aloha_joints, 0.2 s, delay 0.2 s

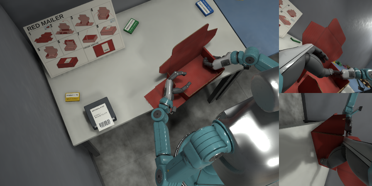R joints 12 27 -29 110 49 -46 -90, 467 -96 807, 74 11 -66, -17 99 -2, 7, tips 14 35 123, 21 56 125, 4 57 124. L joints -6 28 -18 103 134 -32 -34, 395 91 887, 5 -100 -6, -98 -3 -20, 34, tips 15 -22 124, 21 -71 126, 4 -71 125. Torso joints 301. Base. Camera 19 512 2122, 31 -14 -94, -42 -91 0
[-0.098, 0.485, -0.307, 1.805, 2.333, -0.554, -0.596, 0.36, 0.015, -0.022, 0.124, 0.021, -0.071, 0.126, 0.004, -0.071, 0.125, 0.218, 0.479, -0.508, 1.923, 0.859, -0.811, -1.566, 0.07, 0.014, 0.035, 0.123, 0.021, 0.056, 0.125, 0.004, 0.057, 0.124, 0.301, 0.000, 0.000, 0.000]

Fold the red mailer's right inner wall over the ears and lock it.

[-0.097, 0.487, -0.308, 1.807, 2.333, -0.552, -0.594, 0.52, 0.015, -0.014, 0.124, 0.021, -0.079, 0.126, 0.004, -0.079, 0.125, 0.246, 0.496, -0.523, 1.888, 0.938, -0.783, -1.630, 0.07, 0.014, 0.034, 0.123, 0.021, 0.056, 0.125, 0.004, 0.057, 0.124, 0.300, 0.000, 0.000, 0.000]
